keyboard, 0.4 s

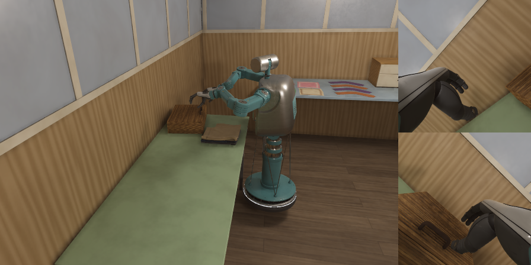R 36 817 2382, -48 88 6, -87 -48 10, 51, tips 15 13 125, 21 79 126, 4 80 125. L -54 738 2044, -57 82 7, 81 57 -11, 48, tips 15 -16 124, 21 -78 125, 4 -78 125. Base. Camera 1040, -1 43 90, 100 3 0

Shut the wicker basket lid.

R> d31 r34 w41 l2 x1
